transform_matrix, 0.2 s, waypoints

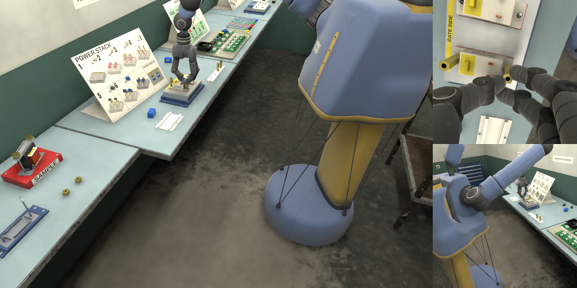R 741 -92 926, 0 0 -100, -96 29 0, 0, tips 0 -10 175, 15 14 178, -15 -1 173. Base. Camera 750 1185 1579, -10 -77 -63, -99 11 3
matrix: -0.287 -0.958 -0.003 0.741 -0.958 0.287 0.001 -0.092 0.000 0.003 -1.000 0.926; gripper: 0.000; thumb: 0.000 -0.010 0.175; index: 0.015 0.014 0.178; middle: -0.015 -0.001 0.173
base: 0.000 0.000 0.000

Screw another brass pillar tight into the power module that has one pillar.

matrix: -0.679 -0.734 -0.004 0.743 -0.734 0.679 0.002 -0.094 0.001 0.004 -1.000 0.926; thumb: 0.000 0.013 0.162; index: 0.015 -0.008 0.167; middle: -0.015 -0.009 0.168
